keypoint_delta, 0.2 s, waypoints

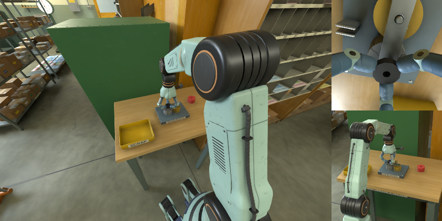R 13 455 502, 0 100 0, 4 0 -100, 26, tips 0 -21 131, 18 11 132, -18 10 132. Camera 525, 0 70 72, 100 0 0

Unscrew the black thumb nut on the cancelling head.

R501499500500500485499500515t500505497i491495494m511496494
